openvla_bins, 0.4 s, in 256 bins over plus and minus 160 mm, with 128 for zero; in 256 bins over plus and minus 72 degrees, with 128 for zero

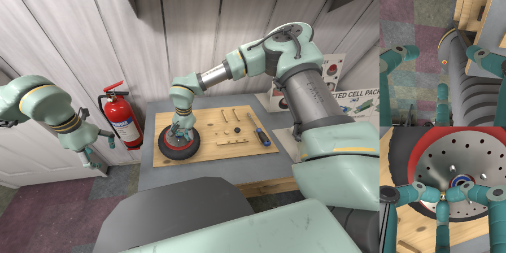R -22 40 605, 0 65 76, -53 -65 55, 9, tips 0 -12 132, 11 6 133, -12 7 132. L -315 94 461, 0 64 76, 70 -54 46, 70, tips 0 43 147, 37 -21 147, -37 -21 147. Base. Head -13 49. Camera 561, 0 -65 -76

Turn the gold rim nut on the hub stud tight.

128 128 128 128 141 143 9 128 128 128 128 128 128 130 126 128 128 128 128 128 128 128 125 128 128 128 128 128 128 128 128 128 128 128 128 128 128
